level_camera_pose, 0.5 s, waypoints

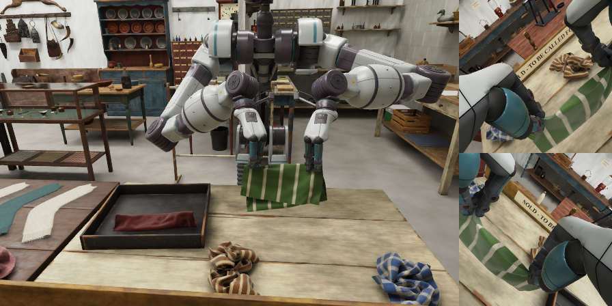R 74 378 886, 0 100 0, 13 0 -99, 0, tips 20 46 154, 25 64 155, 6 61 153. L 246 377 856, 0 100 -1, 34 1 94, 0, tips 21 -45 154, 32 -62 155, 5 -59 153. Base. Camera 1402, -1 36 93, 100 2 0
R519594472500600500513500401000t500500500i500500500m500500500 L562594464500600499534501594000t500500500i500500500m500500500 B500500500

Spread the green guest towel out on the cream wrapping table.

R497592474499600499513499401000t504527490i504481492m500496497 L541592467500600498534502594000t503471489i497518492m501504498
